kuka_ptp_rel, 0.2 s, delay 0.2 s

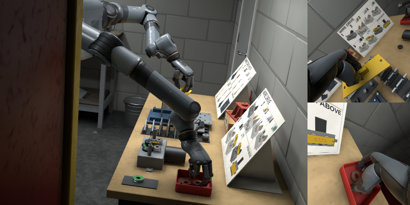R joints 76 37 -111 42 -107 42 -97, 719 -281 880, 2 -1 -100, 79 -62 2, 46, tips 17 13 124, 26 76 125, 6 75 125, -13 40 66. L joints 49 84 -72 136 33 -59 81, 507 192 1044, 0 0 -100, -100 5 0, 7, tips 17 -34 123, 24 -57 125, 6 -57 125, -14 -43 56. Torso joints 774. Base. Camera 928 -1528 1534, -29 91 -30, 94 33 10

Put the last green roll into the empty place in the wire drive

R: PTP_REL {A1 3.99, A2 6.28, A3 -3.64, A4 13.16, A5 -4.44, A6 3.27, A7 11.13}
R: GRIP(41.2)
L: PTP_REL {A1 0.12, A2 -0.33, A3 -0.05, A4 -0.26, A5 0.09, A6 -0.15, A7 -0.09}
L: GRIP(0.0)
